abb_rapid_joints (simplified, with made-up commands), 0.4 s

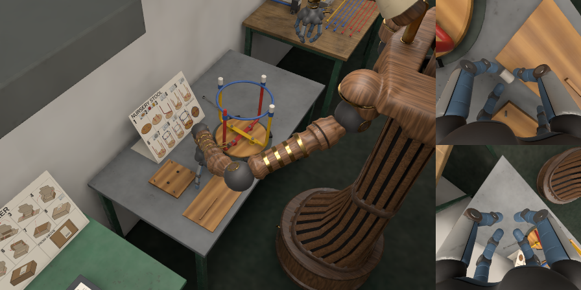R joints 83 88 -84 119 91 -96 -52, 539 -473 389, 0 0 -100, 4 100 0, 40, tips 0 -30 179, 30 0 179, 0 30 179, -30 0 179. L joints 58 70 -110 90 81 -73 33, 618 318 42, -15 -14 -98, -99 7 14, 35, tips 0 27 179, 44 0 179, 0 -27 179, -128 0 170. Torso joints 378. Base. Camera -38 1306 1579, 35 -55 -75, -84 -54 1
T_ROB_R: MoveAbsJ [82.7,88.3,-83.7,118.6,91.3,-96.3,-52.0], v10, fine, tool0;
T_ROB_R: g_MoveTo 40.0;
T_ROB_R: Set_thumb [0.0,-30.1,178.6];
T_ROB_R: Set_index [29.9,0.5,178.8];
T_ROB_R: Set_middle [0.0,29.6,178.6];
T_ROB_R: Set_ring [-29.8,-0.1,179.0];
T_ROB_L: MoveAbsJ [57.8,70.2,-110.5,90.2,80.8,-72.6,32.6], v10, fine, tool0;
T_ROB_L: g_MoveTo 35.0;
T_ROB_L: Set_thumb [0.0,27.2,178.8];
T_ROB_L: Set_index [44.4,0.0,179.0];
T_ROB_L: Set_middle [0.0,-27.3,178.8];
T_ROB_L: Set_ring [-127.5,-0.4,169.8];
Set_torso [378.2];
Set_base [0.0,0.0,0.0];

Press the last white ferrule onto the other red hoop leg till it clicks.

T_ROB_R: g_MoveTo 40.3;
T_ROB_R: Set_thumb [0.0,-30.2,178.7];
T_ROB_R: Set_index [30.2,0.5,179.0];
T_ROB_R: Set_middle [0.0,29.7,179.0];
T_ROB_R: Set_ring [-30.1,-0.1,179.2];
T_ROB_L: MoveAbsJ [57.7,70.0,-110.6,89.9,80.6,-72.4,32.5], v10, fine, tool0;
T_ROB_L: g_MoveTo 34.6;
T_ROB_L: Set_thumb [0.0,26.9,178.7];
T_ROB_L: Set_index [44.1,0.0,178.9];
T_ROB_L: Set_middle [0.0,-27.2,178.8];
T_ROB_L: Set_ring [-136.9,-0.4,163.6];
Set_base [-0.1,0.0,0.0];
